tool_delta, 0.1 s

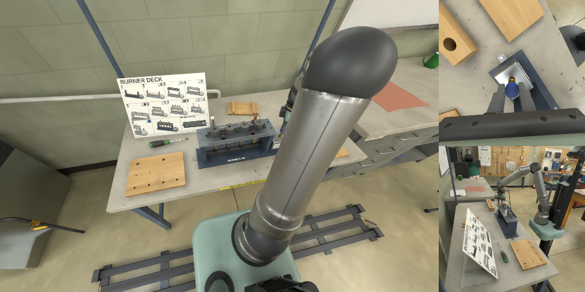R 303 511 487, 1 100 0, -30 0 -95, 23. Base. Camera 635, 0 80 60, 100 0 0

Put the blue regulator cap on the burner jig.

R500500514500500500477
